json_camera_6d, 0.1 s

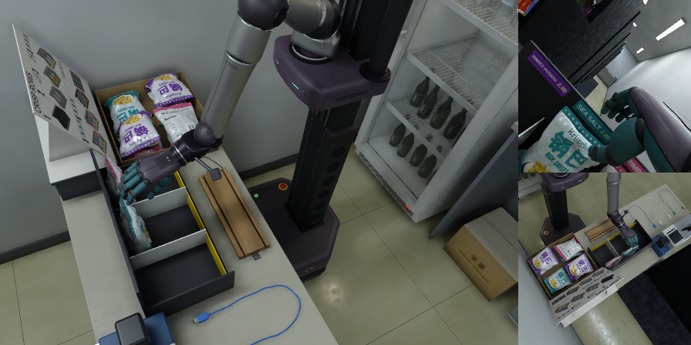R -302 63 1010, -58 67 47, -56 9 -82, 54, tips 15 12 125, 21 82 125, 4 82 125, -13 82 122, -27 83 109. Base. Camera 1896, 8 -63 -77
{"arm": {"position": [-0.302, 0.063, 1.010], "rotation": [0.595, 0.738, -0.319, -0.560, 0.095, -0.823], "gripper": 0.054, "thumb": [0.015, 0.012, 0.125], "index": [0.021, 0.082, 0.125], "middle": [0.004, 0.082, 0.125], "ring": [-0.013, 0.082, 0.122], "little": [-0.027, 0.083, 0.109]}, "base": [0.000, 0.000, 0.000]}

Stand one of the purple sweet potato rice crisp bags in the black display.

{"arm": {"position": [-0.294, 0.052, 1.002], "rotation": [0.595, 0.738, -0.319, -0.561, 0.096, -0.822], "gripper": 0.060, "thumb": [0.015, 0.009, 0.125], "index": [0.021, 0.085, 0.125], "middle": [0.004, 0.085, 0.125], "ring": [-0.013, 0.085, 0.122], "little": [-0.027, 0.084, 0.109]}, "base": [0.000, 0.000, 0.000]}
